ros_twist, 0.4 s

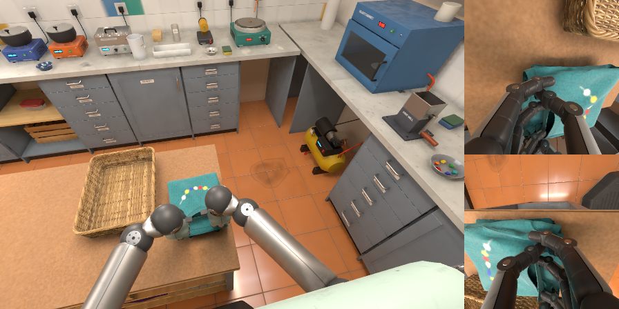R 467 -49 76, 24 0 -97, -97 -1 -24, 0, tips 0 -2 142, 23 -11 140, 0 12 149, -23 -10 141. L 461 89 82, 32 0 -95, 95 1 32, 0, tips 0 -2 142, 23 11 140, 0 -14 150, -23 7 141. Base. Camera 129 -18 821, 63 -15 -76, -23 -97 0

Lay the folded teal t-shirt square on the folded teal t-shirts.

right_twist: {linear: {x: -0.022, y: -0.003, z: -0.002}, angular: {x: 0.01, y: -0.31, z: 0.00}}
right_gripper: {position: 0.000}
right_thumb: {thumb_x: 0.000, thumb_y: 0.000, thumb_z: 0.000}
right_index: {index_x: 0.000, index_y: 0.000, index_z: 0.000}
right_middle: {middle_x: 0.000, middle_y: 0.000, middle_z: 0.000}
right_ring: {ring_x: 0.000, ring_y: 0.000, ring_z: 0.000}
left_twist: {linear: {x: -0.023, y: 0.000, z: -0.004}, angular: {x: 0.01, y: -0.24, z: 0.01}}
left_gripper: {position: 0.000}
left_thumb: {thumb_x: 0.000, thumb_y: 0.000, thumb_z: 0.000}
left_index: {index_x: 0.000, index_y: 0.000, index_z: 0.000}
left_middle: {middle_x: 0.000, middle_y: 0.000, middle_z: 0.000}
left_ring: {ring_x: 0.000, ring_y: 0.000, ring_z: 0.000}
cmd_vel: {linear: {x: 0.000, y: 0.000}, angular: {z: 0.000}}
